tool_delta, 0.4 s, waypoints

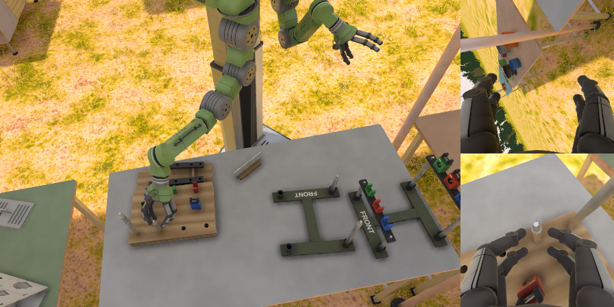R -354 1050 455, -17 78 -61, -96 0 27, 34, tips 18 -25 146, 18 25 146, -18 25 147, -18 -25 146. L 478 856 1082, 72 63 -28, -48 75 45, 126, tips 18 74 147, 18 -74 147, -18 -74 147, -18 74 147. Base. Camera 1139, -7 81 58, 100 9 0

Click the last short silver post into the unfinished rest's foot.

R499501502500499499476t500513500i500487500m500487500r500512500 L501500500 B500500500
